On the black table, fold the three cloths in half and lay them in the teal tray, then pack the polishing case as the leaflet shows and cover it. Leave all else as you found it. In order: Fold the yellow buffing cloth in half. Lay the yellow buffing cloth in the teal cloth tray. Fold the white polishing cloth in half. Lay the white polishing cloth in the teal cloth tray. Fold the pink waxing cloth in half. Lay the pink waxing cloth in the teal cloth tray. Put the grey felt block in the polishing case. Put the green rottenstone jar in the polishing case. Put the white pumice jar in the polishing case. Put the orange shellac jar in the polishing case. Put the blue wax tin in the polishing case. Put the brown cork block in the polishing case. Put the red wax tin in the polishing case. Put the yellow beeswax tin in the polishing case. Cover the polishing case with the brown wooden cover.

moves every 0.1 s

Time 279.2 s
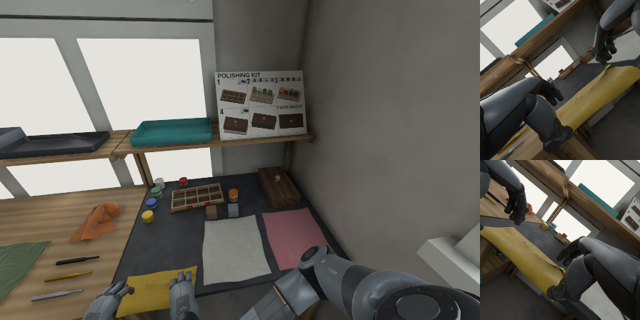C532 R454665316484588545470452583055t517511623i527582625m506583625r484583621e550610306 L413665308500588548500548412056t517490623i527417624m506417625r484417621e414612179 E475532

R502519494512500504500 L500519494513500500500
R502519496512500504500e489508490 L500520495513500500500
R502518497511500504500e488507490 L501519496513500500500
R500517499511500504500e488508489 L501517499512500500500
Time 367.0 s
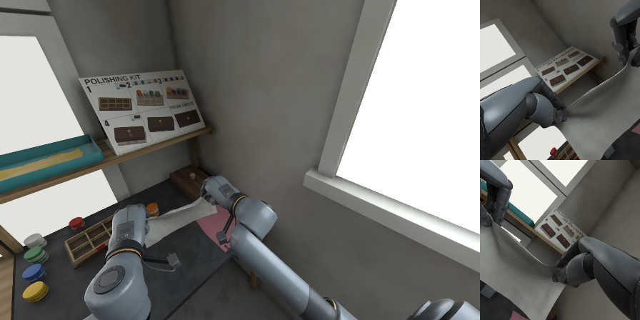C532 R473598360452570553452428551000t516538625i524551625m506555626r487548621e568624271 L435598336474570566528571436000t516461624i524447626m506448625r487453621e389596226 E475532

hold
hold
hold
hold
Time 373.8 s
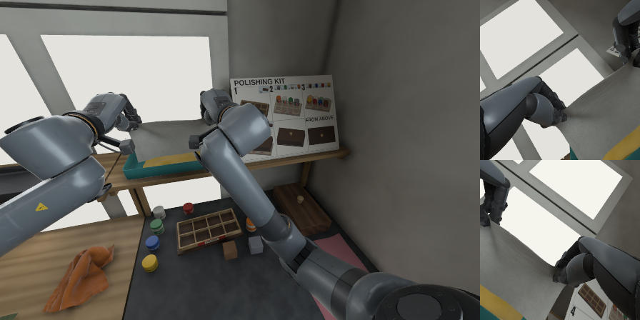C532 R478538372469564570474423559000t516538625i524551625m506555626r487548621e539605310 L434538362495564576504577436000t516460624i524448625m506448625r487453621e384565247 E475532

hold
hold
hold
hold
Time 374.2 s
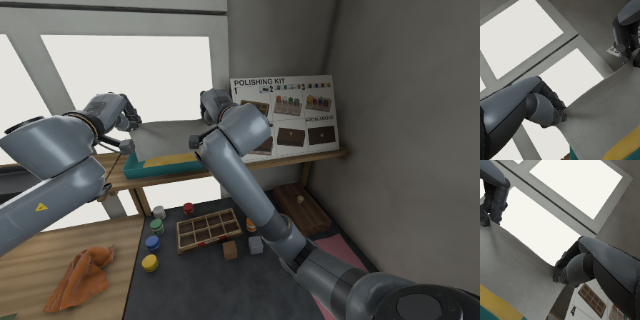C532 R478538372469564570474423559000t516538625i524551625m506555626r487548621e539605310 L434538362495564576504576436000t516460624i524448625m506448625r487453621e384565247 E475532

hold
R498500504 L499500503
R497500508 L497500507
R496500510 L496500510500499500500
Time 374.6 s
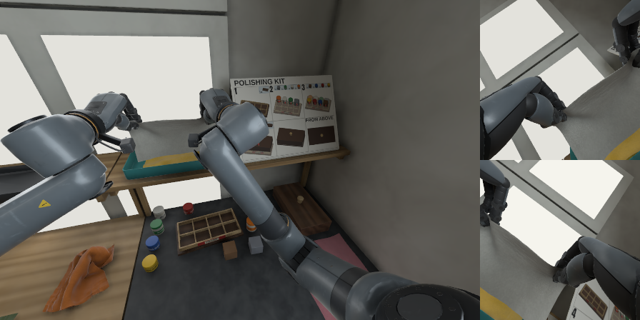C532 R477538375469564570474424559000t516538625i524551625m506555626r487548621e539605311 L433538364495564576504576436000t516460624i524448625m506448625r487453621e384565247 E475532

R496501511500499500500 L496500510
R496500511 L495500510
R496500511 L495500510
R495499511 L495500511501499500500
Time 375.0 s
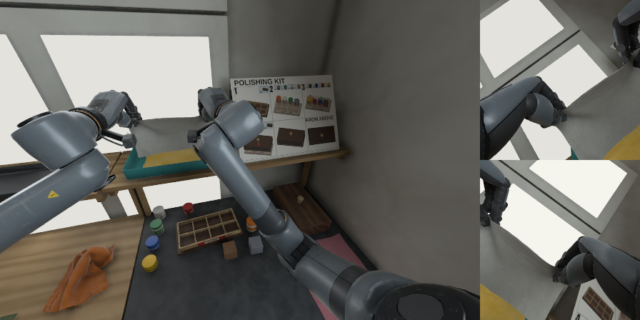C532 R475538379469564570473424559000t516538625i524551625m506555626r487548621e538604312 L431538368494564576505577436000t516460624i524448625m506448625r487453621e386565250 E475532

R495501513501499500500 L495501511
R495501514 L495501512
R496501514 L495501513
R495501514501500501500 L495501513501499500500
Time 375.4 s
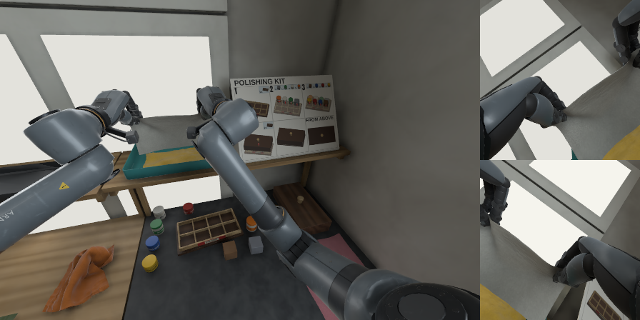C532 R473539385468564570473423558000t516538625i524551625m506555626r487548621e538602313 L429539374494564577505577436000t516460624i524448625m506448625r487453621e388566252 E475532

R495501514 L495501513
R495501514 L494501514
R495501515501499500500 L494501515501500500500
R495502516 L494502515e504498506
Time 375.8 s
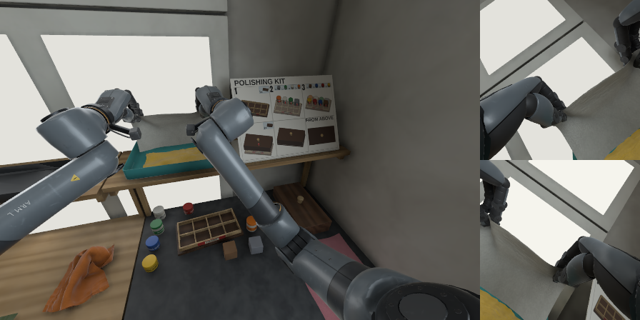C532 R471539392467563570473422557000t516538625i524551625m506555626r487548621e537601314 L427539380493563577506578437000t516460624i524448625m506448625r487453621e390566256 E475532

R495501516 L494502515501499500500
R494501516501500501500 L494501515502499500500
R494502516 L494502516
R495503517502500501500 L494502517501500501500
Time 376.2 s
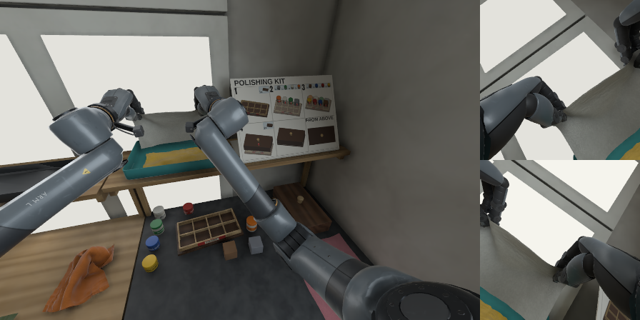C532 R468540399467562571474422556000t516538625i524551625m506555626r487548621e536599315 L424540387492562578506579439000t516460624i524448625m506448625r487453621e393566259 E475532

R495502518 L494503517502500501500
R495503518502500501500 L495504517
R496504518502500501500 L495504518502500500500
R496506519503500501500 L495504518503500500500
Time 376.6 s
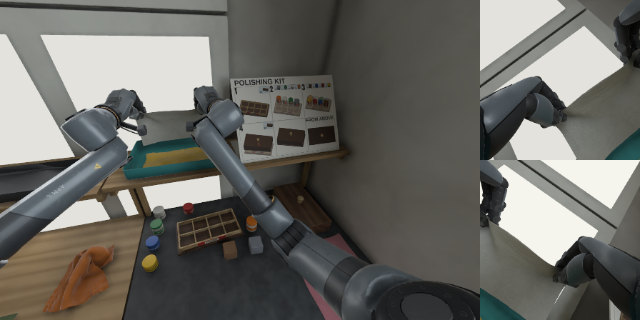C532 R466541407466559573475420554000t516538625i524551625m506555626r487548621e535597316 L422541395492559580505580441000t516460624i524448625m506448625r487453621e397567264 E475532

R496506519 L495506519503500500500
R495507518502500501500 L495507519502500500500
R496507518502500501500 L495507518502500500500
R496508517502500501500 L495508516502500500500
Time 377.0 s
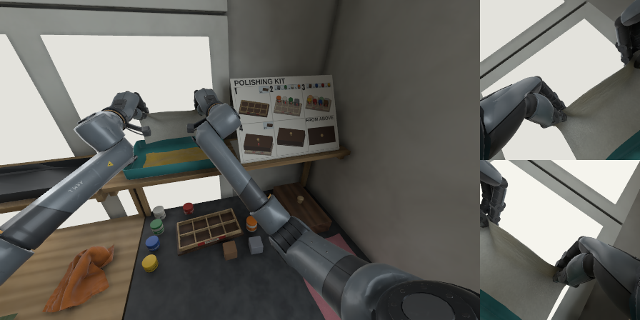C532 R464544415465557574476418552000t516538625i524551625m506555626r487548621e533596317 L420544403492557582505582443000t516461624i524448625m506448625r487453621e403569268 E475532

R496508516 L495509515
R496511515 L495510515501500500500
R497513514 L496512515
R497516513 L497515513
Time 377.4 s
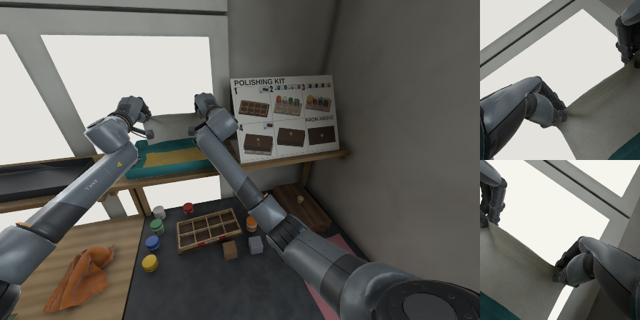C532 R462549422465556575476417551000t516538625i524551625m506555626r487548621e531595317 L418549410493556582505583444000t516461624i524448625m506448625r487453621e409570273 E475532

R498517511 L497516510
R499516504 L499516504
R501514496 L500514496e497508496
R503511488499500499500 L502512488499500500500e488508490
